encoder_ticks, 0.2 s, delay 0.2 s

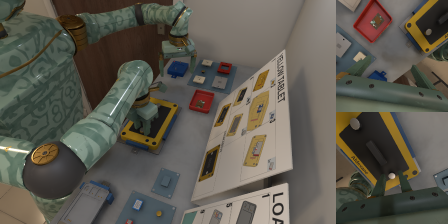R joints 103 1 -90 94 -124 109 171, 420 73 46, -1 0 -100, 92 -38 -1, 34. L joints 92 67 -66 112 141 -132 -147, 460 343 106, -1 -2 -100, -87 -50 1, 110. Torso joints 236. Camera 646 -330 565, -23 68 -70, 95 31 -1
3220,2058,1019,3122,639,3283,3995,34,3098,2815,1295,3327,3653,548,372,110,236

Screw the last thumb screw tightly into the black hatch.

3278,2100,1036,3163,685,3304,3874,62,3098,2815,1295,3327,3653,548,373,110,236
